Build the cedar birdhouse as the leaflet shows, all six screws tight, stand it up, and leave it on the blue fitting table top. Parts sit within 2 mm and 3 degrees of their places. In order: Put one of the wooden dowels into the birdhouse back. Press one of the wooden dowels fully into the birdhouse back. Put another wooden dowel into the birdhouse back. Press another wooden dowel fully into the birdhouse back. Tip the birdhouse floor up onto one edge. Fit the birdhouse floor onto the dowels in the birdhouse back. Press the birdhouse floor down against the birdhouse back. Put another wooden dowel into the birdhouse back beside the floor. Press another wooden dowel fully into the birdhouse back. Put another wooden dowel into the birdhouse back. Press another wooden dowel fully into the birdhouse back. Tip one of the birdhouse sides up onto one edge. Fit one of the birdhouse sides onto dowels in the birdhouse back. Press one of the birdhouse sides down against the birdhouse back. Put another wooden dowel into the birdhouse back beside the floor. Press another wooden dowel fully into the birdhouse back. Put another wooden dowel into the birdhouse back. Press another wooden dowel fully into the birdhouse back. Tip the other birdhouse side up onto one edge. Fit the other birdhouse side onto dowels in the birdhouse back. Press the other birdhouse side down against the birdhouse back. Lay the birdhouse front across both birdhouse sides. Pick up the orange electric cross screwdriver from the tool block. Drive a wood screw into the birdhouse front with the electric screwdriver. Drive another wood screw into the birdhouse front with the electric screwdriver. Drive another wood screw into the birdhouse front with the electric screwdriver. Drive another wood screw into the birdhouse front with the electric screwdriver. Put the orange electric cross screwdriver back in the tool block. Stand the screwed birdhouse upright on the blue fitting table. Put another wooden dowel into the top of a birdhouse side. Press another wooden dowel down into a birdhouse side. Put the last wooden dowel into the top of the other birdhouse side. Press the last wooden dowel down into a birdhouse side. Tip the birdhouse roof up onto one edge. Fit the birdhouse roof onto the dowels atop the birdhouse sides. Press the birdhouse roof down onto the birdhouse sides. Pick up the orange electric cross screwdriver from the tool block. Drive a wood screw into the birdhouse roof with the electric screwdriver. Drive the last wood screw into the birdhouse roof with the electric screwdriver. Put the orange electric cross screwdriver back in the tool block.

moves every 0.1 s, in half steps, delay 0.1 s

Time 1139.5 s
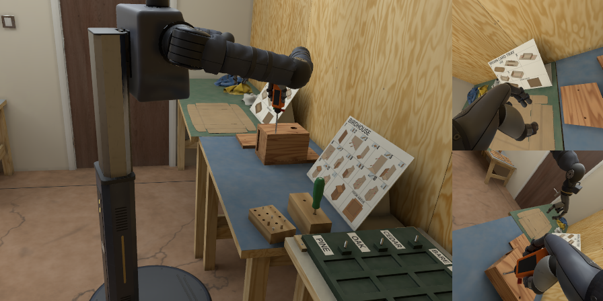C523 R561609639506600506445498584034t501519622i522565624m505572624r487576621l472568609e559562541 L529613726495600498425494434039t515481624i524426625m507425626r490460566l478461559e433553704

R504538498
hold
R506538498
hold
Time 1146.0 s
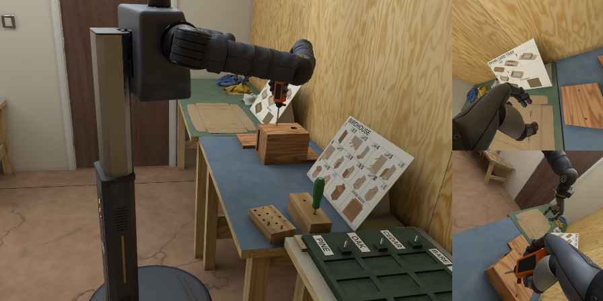C523 R562603639504600505446498584035t501519623i521566624m505572625r487576622l472568609e559559541 L530613726494600497425494434039t515481624i524426625m507425626r490460566l478461559e433553704

hold
hold
hold
hold
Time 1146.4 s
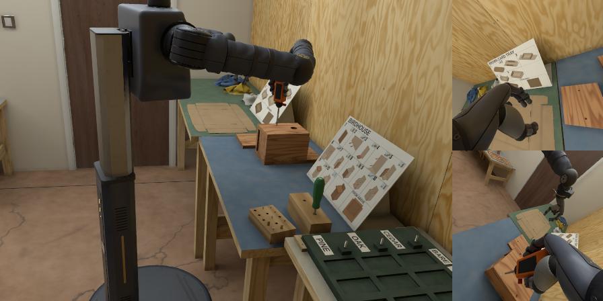C523 R562603639504600505446498584034t498520622i521565624m505572625r488577622l472568609e559559541 L530613726494600497425494434039t515481624i524426625m507425626r490460566l478461559e433553704

R493504476500498500500
R489510450500496500500e509506448
R486518422500496500500t507536489i499485495m500489497r501495499e512506422
R482520404500494500500
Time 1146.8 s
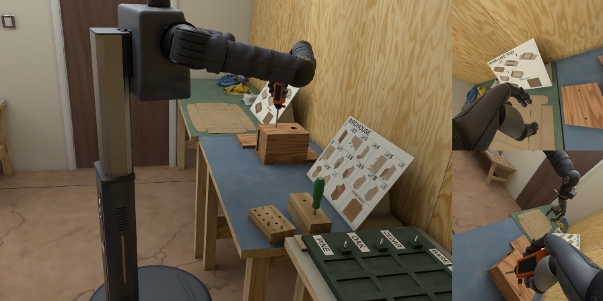C523 R561604634504600505445499584034t498520622i521565624m505572625r488577622l472568609e560560536 L529613727494600497425494434039t515481624i524426625m507425626r490460566l478461559e433553704

R479524391500492500500
R477522391500492500500
R476524393498494500500
R476524395498494500500e482506402
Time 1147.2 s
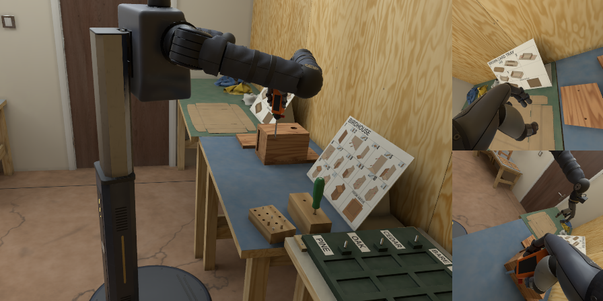C523 R557609612505600505441498581034t497520622i521565624m506572625r488577621l472568609e561563514 L530613726494600497425494434039t515481624i524426625m507425626r490460566l478461559e433553704

R478524393498492500500t506536489e476502401
R479524391500492500500e470498403
R477526391500492502500e464496405
R476524393498492502500
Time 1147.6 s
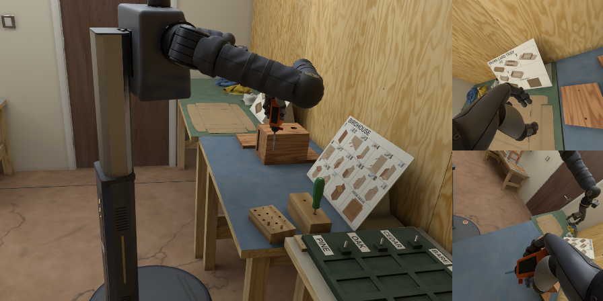C523 R553614590505600505437499578034t496520622i521564624m506572625r488577621l472568609e556564493 L530613726494600497425494434039t515481624i524426625m507425626r490460566l478461559e433553704

R478524393498492500500
R478524395500494500500
R478524395500494500500
R478524393498492500500
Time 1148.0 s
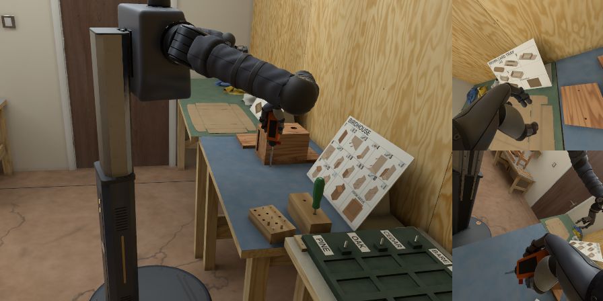C523 R548620567504600505433499575033t496520622i521564624m506572625r488577621l472568609e546562473 L530613726494600497425494434039t515481624i524426625m507425626r490460566l478461559e433553704

R476524393498492500500
R476524393498492500500
R478522395498494500500
R480522400500494502500
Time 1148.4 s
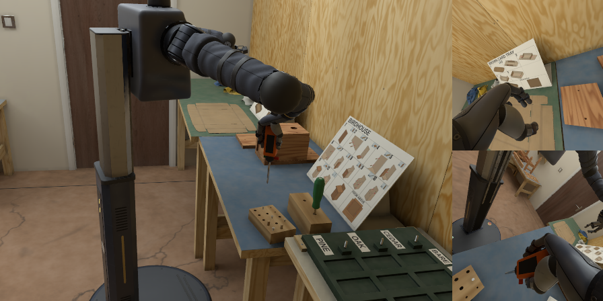C523 R544625545505600505429500571033t496520622i521564624m506572625r488577621l472568609e533556458 L530613726494600497425494434039t515481624i524426625m507425626r490460566l478461559e433553704

R482518418500494502500
R487514438498496500500
R493506468
R498502490
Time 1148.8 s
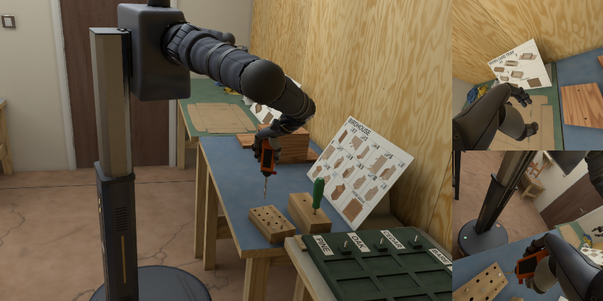C523 R540630527504600505427500568033t496520622i521564624m506572625r488577621l472568609e522549449 L529613726494600497425494434039t515481624i524426625m507425626r490460566l478461559e433553704

hold
Ri500486495r500495500
hold
hold
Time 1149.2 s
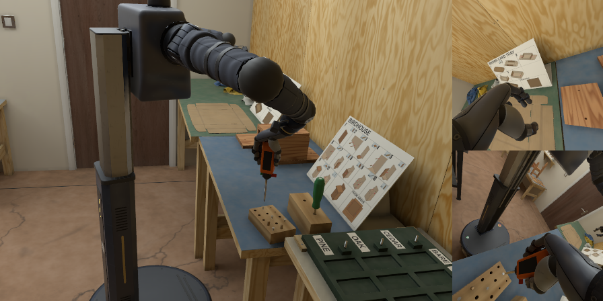C523 R540630525504600504427500568033t496520622i522564624m506572625r488578621l472568609e521549449 L530613726494600497425494434039t515481624i524426625m507425626r490460566l478461559e433553704

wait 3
R500496502
hold
R500498502
hold
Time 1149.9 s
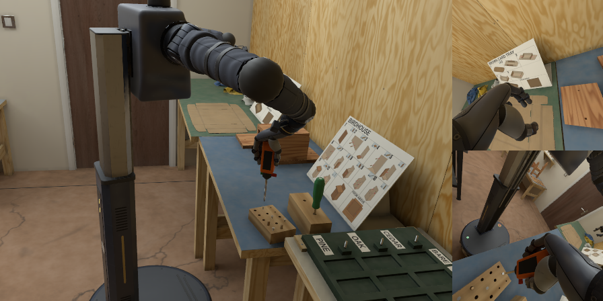C523 R540630526504600504427500568033t496520622i522564624m506572625r488577622l472568609e522549449 L530613726494600497425494434039t515481624i524426625m507425626r490460566l478461559e433553704

R500498500
R500500500
R500506502
R498514504
R498520502
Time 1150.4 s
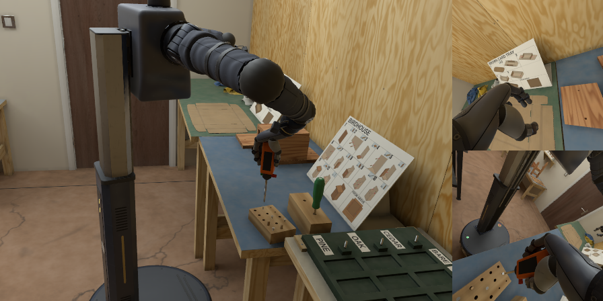C523 R540631526504600504427500568033t496520622i522564624m506572625r488577622l472568609e522549449 L530613726494600497425494434039t515481624i524426625m507425626r490460566l478461559e433553704

R500522502
R500518500
R498512500
R498508500
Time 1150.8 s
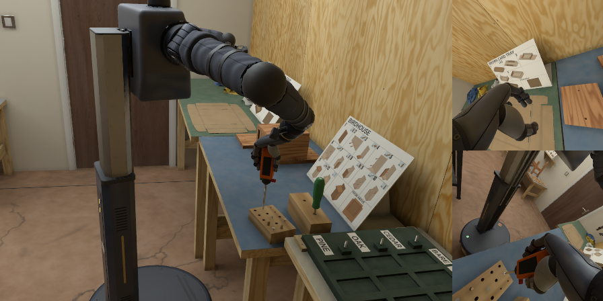C523 R540635526504600504427500568033t496520622i522564624m506572625r488577622l472568609e524551450 L530613726494600497425494434039t515481624i524426625m507425626r490460566l478461559e433553704

Ri499488496
R500508498
R502506498
R502496498
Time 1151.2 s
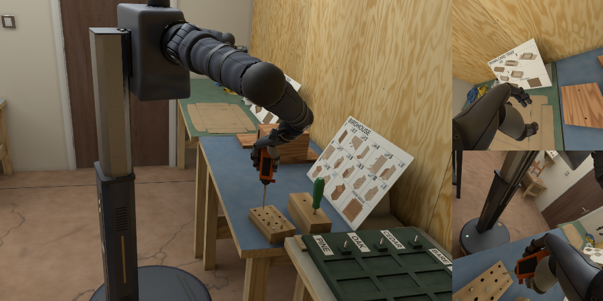C523 R540636527504600504427500568033t496520622i522563624m506572625r488577622l472568609e524551451 L529613726495600497425494434039t515481624i524426625m507425626r490460566l478461559e433553704

R500486500
R500470500
R500456500t509536490
R498446500
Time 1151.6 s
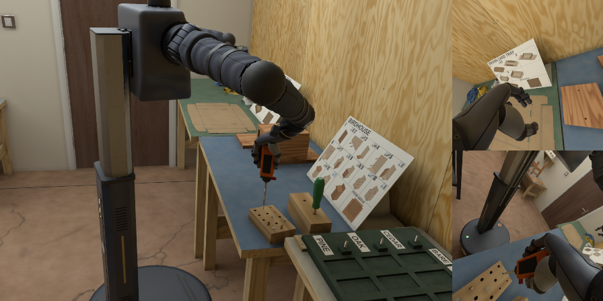C523 R540632526504600504427500568033t496520622i522564624m506572625r488577622l472568609e523550450 L530613726494600497425494434039t515481624i524426625m507425626r490460566l478461559e433553704

R498442500
R498448500
R500462500
R500478500
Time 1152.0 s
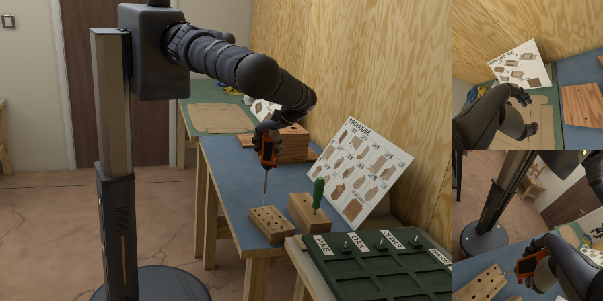C523 R540622526504600504427500568033t497519622i522564624m506572625r488577622l472568609e520546448 L529613726494600497425494434039t515481624i524426625m507425626r490460566l478461559e433553704

hold
R500498500
hold
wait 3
R507494522502504500500
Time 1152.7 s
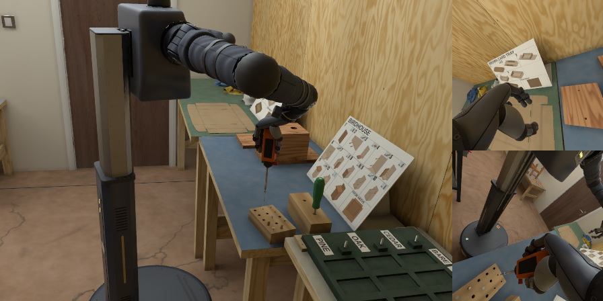C523 R540620526504600504427500568033t497519622i522564624m506572625r488577622l472568609e519546448 L530613726494600497425494434039t515481624i524426625m507425626r490460566l478461559e433553704

R517488548502508500500
R528482575500512500500
R536478593500516500500e561534541
R540478601500518498500
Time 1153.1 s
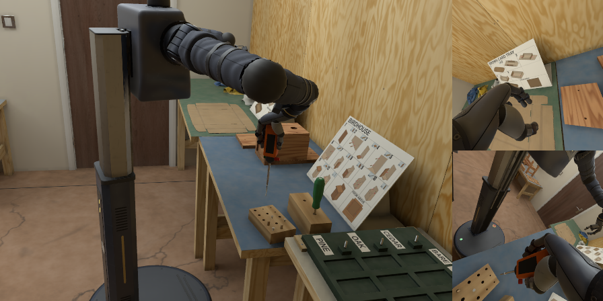C523 R543618535504600504430499572033t497519622i522564624m506572625r488577622l472568609e525550451 L529613726494600497425494434039t515481624i524426625m507425626r490460566l478461559e433553704

R540476603500520498500
R538476603502520500500
R538476603502520498500
R538478603502520498500
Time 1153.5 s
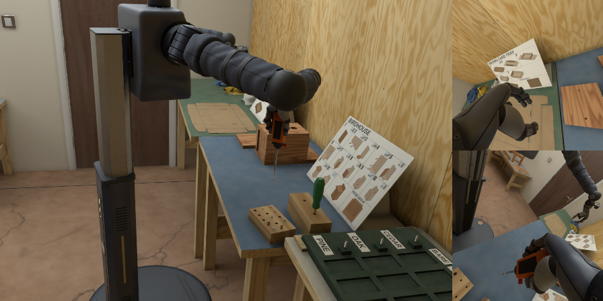C523 R552614557504600503441500581033t497519622i522564624m506572625r488577622l472568609e540557464 L530613726494600497425494434039t515481624i524426625m507425626r490460566l478461559e433553704

R538476603502520498500e554510577
R538476603502518498500e550504579
R538476603502518498500t507537489m499489496e546502585
R538476603502520500500e542502591
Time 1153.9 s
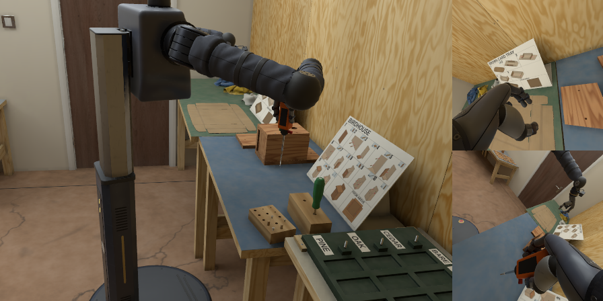C523 R560609579505600503453500588033t497519622i522564624m506572625r488577622l472568609e551560481 L530613726494600497425494434039t515481624i524426625m507425626r490460566l478461559e433553704

R540476601500520498500e536498591
R540478601500520498500e530494591
R538478601502520498500e524492591
R538478601502518498500e520486594
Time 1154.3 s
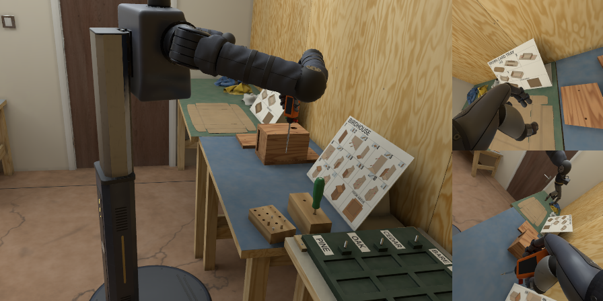C523 R568605601505600502467500594033t496519622i522564624m505572625r488577622l472568609e559560501 L530613726494600497425494434039t515481624i524426625m507425626r490460566l478461559e433553704

R538476603502518498500
R540474603502520498500
R540476601502520498500
R540478599502520498500
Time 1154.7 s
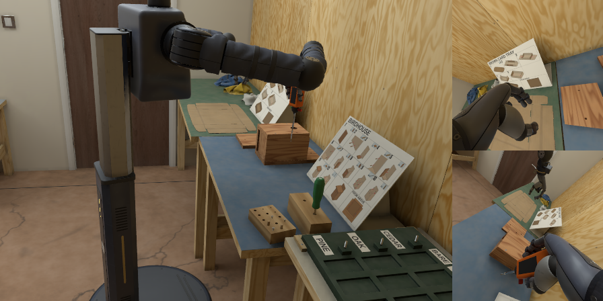C523 R576601623505600502480499598033t496519622i522564624m505572625r488577622l472568609e562557522 L530613726494600497425494434039t515481624i524426625m507425626r490460566l478461559e433553704

R538478595502518496500
R530480579500514498500
R523484559500512498500
R513490530
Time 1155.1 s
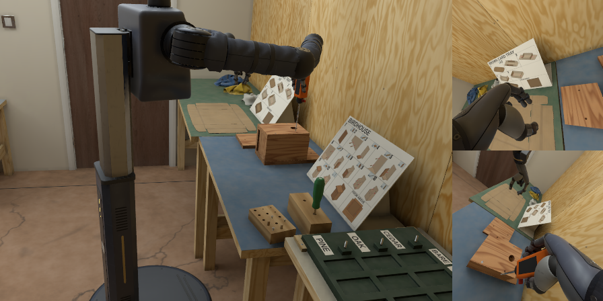C523 R583597643505600501493499600033t496519622i522564624m505572625r488577622l472568609e559554544 L530613726494600497425494434039t515481624i524426625m507425626r490460566l478461559e433553704

R506496508
hold
R500498496502500498500
R500498498
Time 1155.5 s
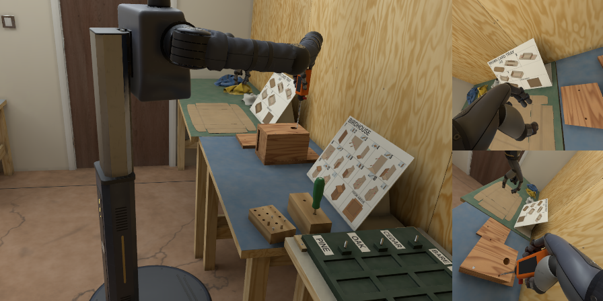C523 R585596647506600501496499600033t496519622i522564624m505572625r488577622l472568609e558553549 L530613726494600497425494434039t515481624i524426625m507425626r490460566l478461559e433553704

hold
hold
R500504498
R502512496
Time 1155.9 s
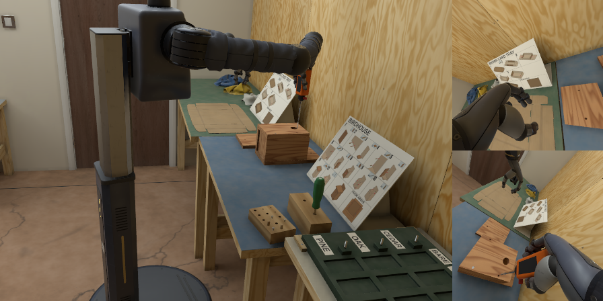C523 R585596647507600502496499600033t496519622i522564624m505572625r488577622l472568609e558553548 L530613726494600497425494434039t515481624i524426625m507425626r490460566l478461559e433553704

R502518496
R502518498
R500516500
R500512500
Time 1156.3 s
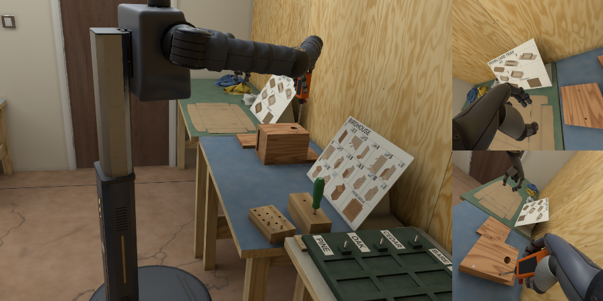C523 R586600646506600502496499600033t496519622i522564624m505572625r488577622l472568609e558555548 L530613726494600497425494434039t515481624i524426625m507425626r490460566l478461559e433553704

R498508500
R498504498
hold
hold
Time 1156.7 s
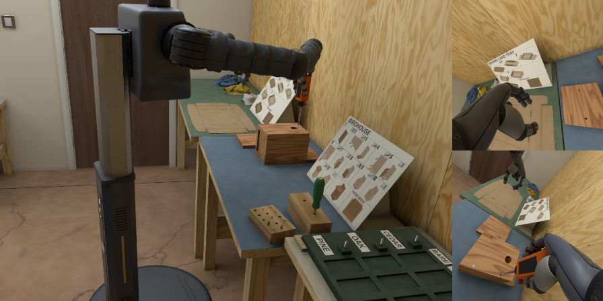C523 R586602647506600502496499600033t496519622i522564624m505572625r488577622l472568609e557557548 L530613726494600497425494434039t515481624i524426625m507425626r490460566l478461559e433553704

hold
hold
hold
hold
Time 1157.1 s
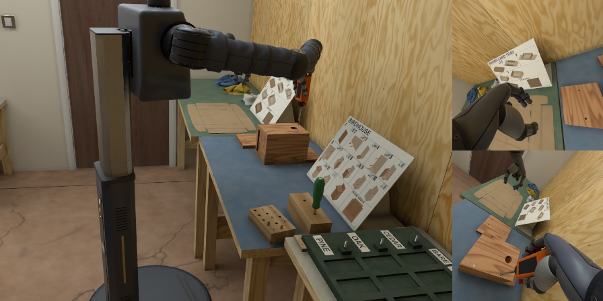C523 R586602646506600502496499600033t496519622i522564624m505572625r488577622l472568609e557557548 L530613726494600497425494434039t515481624i524426625m507425626r490460566l478461559e433553704

R498496498
hold
R500496498
hold
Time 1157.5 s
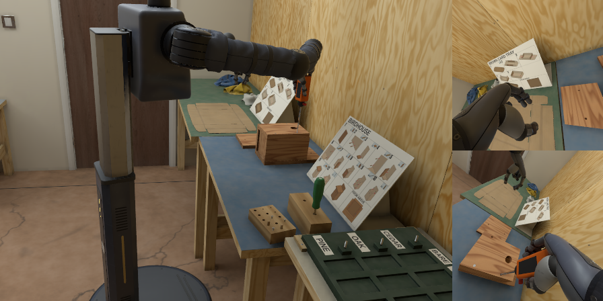C523 R586602646506600502496499600033t496519622i522564624m505572625r488577622l472568609e558557548 L530613726494600497425494434039t515481624i524426625m507425626r490460566l478461559e433553704

hold
R498502500
R498510500
R498516498
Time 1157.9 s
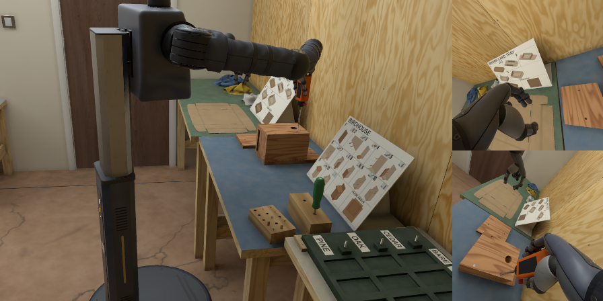C523 R586602646506600502496499600033t496519622i522564624m505572625r488577622l472568609e558557548 L530613726494600497425494434039t515481624i524426625m507425626r490460566l478461559e433553704

R500518498
R500518500
R498518500
R498522498
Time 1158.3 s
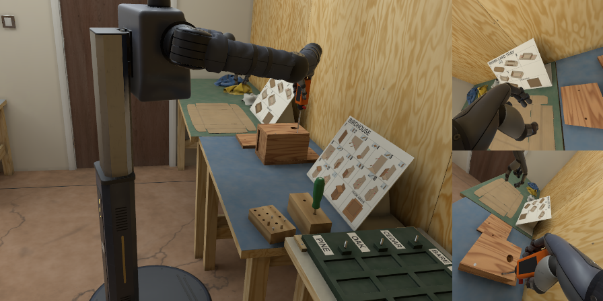C523 R586606646507600502496498600033t496519622i522564624m505571624r488577622l472568609e557559548 L530613726494600497425494434039t515481624i524426625m507425626r490460566l478461559e433553704

R500528498
R502532498
R504534498t511537490r500495499
R504536498t523539489i498489496m499491498
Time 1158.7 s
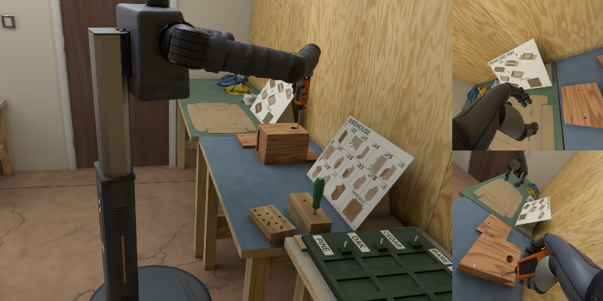C523 R585606646508600503495497600032t494519621i522562624m505571624r488577622l472568609e557560548 L529613726495600498425494434039t515481624i524426625m507425626r490460566l478461559e433553704

R504538498
hold
R504540498
R504540498
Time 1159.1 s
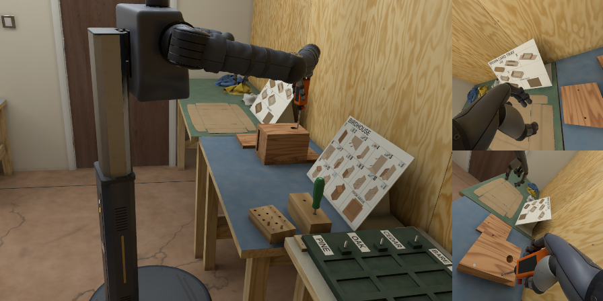C523 R585607646508600503495498600034t500519622i521565624m505571624r487576621l472568609e557560548 L529613726495600498425494434039t515481624i524426625m507425626r490460566l478461559e433553704

R504540498
R506540498
R506540498
R504542498
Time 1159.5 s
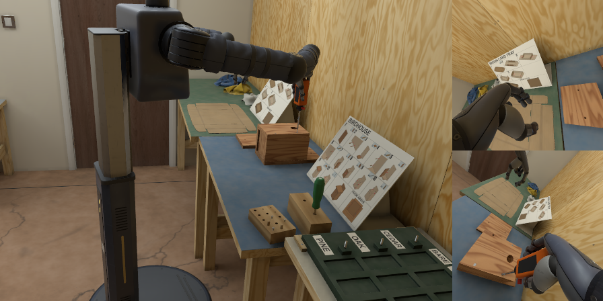C523 R585607646509600502495498600034t500519622i521565624m505571624r487576621l472568609e557560548 L529613726495600498425494434039t515481624i524426625m507425626r490460566l478461559e433553704

hold
hold
hold
R506540498
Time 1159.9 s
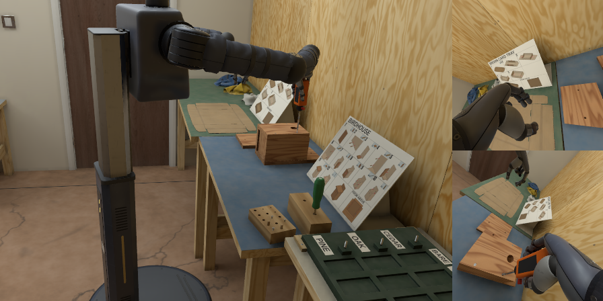C523 R585607646509600502495498600034t500519622i521565624m505571624r487576621l472568609e557560548 L529612726495600498425494434039t515481624i524426625m507425626r490460566l478461559e433553704

hold
R506540498
hold
hold
